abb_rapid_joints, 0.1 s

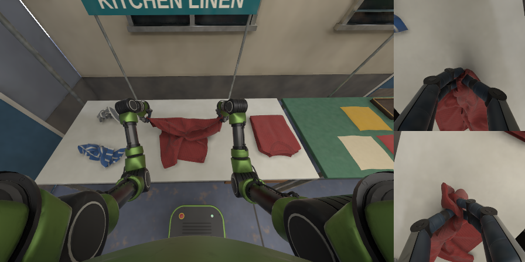R joints -5 19 106 15 -78 150, 650 -157 994, 22 -7 -97, -81 -56 -14, 0, tips 0 -12 143, 12 3 146, -12 3 145. L joints 13 21 100 23 -78 141, 660 319 978, 19 9 -98, 88 -45 13, 0, tips 0 11 144, 12 -1 147, -12 -3 146. Torso joints 637. Base. Head 0 55. Camera 107 1 1632, 57 0 -82, 0 -100 0
T_ROB_R: MoveAbsJ [-4.8,19.3,105.6,14.9,-77.7,150.2], vmax, fine, tool0;
T_ROB_R: g_MoveTo 0.0;
T_ROB_R: Set_thumb [0.0,-11.6,143.0];
T_ROB_R: Set_index [11.5,2.5,146.4];
T_ROB_R: Set_middle [-11.5,3.2,145.2];
T_ROB_L: MoveAbsJ [13.2,21.3,99.8,22.9,-78.0,140.8], vmax, fine, tool0;
T_ROB_L: g_MoveTo 0.0;
T_ROB_L: Set_thumb [0.0,11.1,144.3];
T_ROB_L: Set_index [11.5,-0.5,146.7];
T_ROB_L: Set_middle [-11.5,-3.4,145.9];
Set_torso [637.4];
Set_base [0.0,0.0,0.0];
Set_head [0.0,55.0];

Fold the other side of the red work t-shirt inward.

T_ROB_R: MoveAbsJ [-3.4,19.2,113.0,15.6,-83.5,151.3], vmax, fine, tool0;
T_ROB_R: Set_thumb [0.0,15.0,126.6];
T_ROB_R: Set_index [11.5,-22.2,131.4];
T_ROB_R: Set_middle [-11.5,-17.3,133.2];
T_ROB_L: MoveAbsJ [12.6,20.3,109.9,23.9,-84.4,142.7], vmax, fine, tool0;
T_ROB_L: Set_thumb [0.0,-18.8,125.5];
T_ROB_L: Set_index [11.5,25.3,130.4];
T_ROB_L: Set_middle [-11.5,20.2,132.0];
Set_base [0.0,-0.1,0.0];
Set_head [0.0,54.8];
